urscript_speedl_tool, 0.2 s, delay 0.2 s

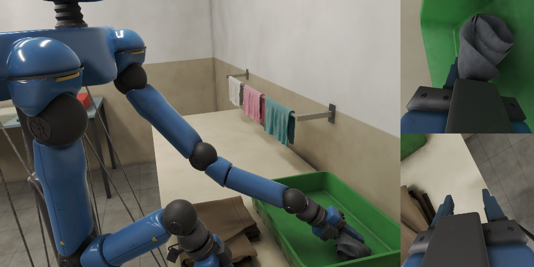R 31 588 508, 46 88 -6, -13 0 -99, 60. L 428 664 719, 80 56 -22, -53 83 15, 26. Base. Camera 702, -3 36 93, 100 7 0

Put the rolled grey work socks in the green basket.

speedl(in_tool([0.000, 0.000, 0.000, 0.00, 0.00, 0.00]), a=5) # right
rq_move(91) # right
speedl(in_tool([-0.032, -0.003, -0.001, 0.00, 0.00, 0.00]), a=5) # left
rq_move(140) # left
set_base([0.000, 0.000, 0.00])
